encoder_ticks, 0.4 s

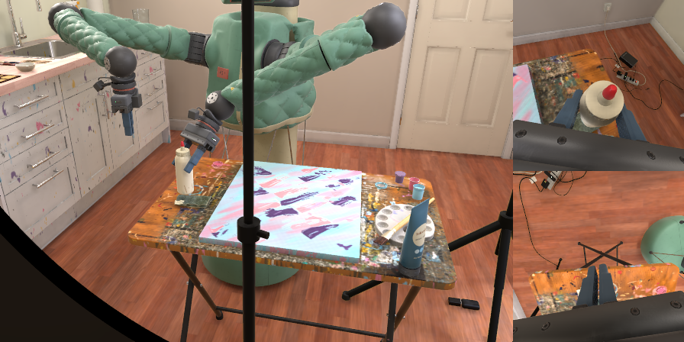R joints 109 24 -103 102 -75 81 -45, 724 45 193, 0 0 -100, -86 -51 0, 5. L joints -49 127 37 132 42 -47 89, 713 247 127, 69 -14 -71, -19 -98 0, 49. Torso joints 483. Camera 1556 1085 667, -74 -51 -43, -57 82 0
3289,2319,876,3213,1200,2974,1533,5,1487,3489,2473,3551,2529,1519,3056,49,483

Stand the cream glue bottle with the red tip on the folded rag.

3288,2319,876,3213,1200,2974,1533,7,1465,3489,2475,3547,2502,1518,3069,43,483
